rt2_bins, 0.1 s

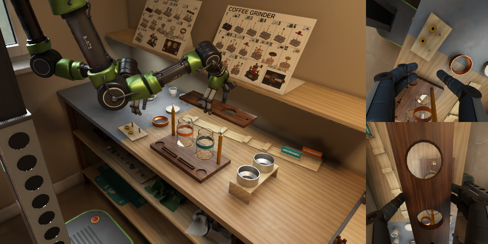R 534 -403 1090, -1 0 -100, -100 -5 0, 83, tips 0 -50 145, 12 51 146, -12 51 146. L 415 -44 972, -1 0 -100, 92 40 0, 38, tips 0 28 145, 12 -27 147, -12 -27 147. Base. Camera -247 -1043 1623, 58 62 -52, 73 -68 0

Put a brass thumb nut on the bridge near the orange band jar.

0 124 129 121 128 128 126 117 128 128 128 128 128 128 128 128 128 122 135 113 128 128 127 179 128 128 128 128 128 128 128 128 128 128 128 128
